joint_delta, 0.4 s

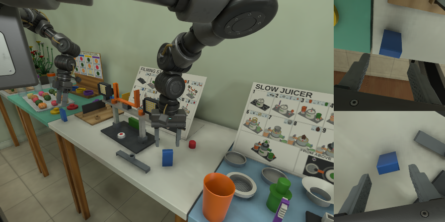R joints 88 27 -122 110 -60 -11 117, 444 -207 101, -1 0 -100, -80 60 0, 60. L joints 84 69 -125 128 -66 -9 -26, 235 415 105, -29 -5 -96, 17 -99 0, 60. Torso joints 847. Base. Camera 109 -587 448, 60 69 -41, 76 -64 2

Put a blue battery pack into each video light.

R499500500499500500499500 L482502515495500494493500 B500500500
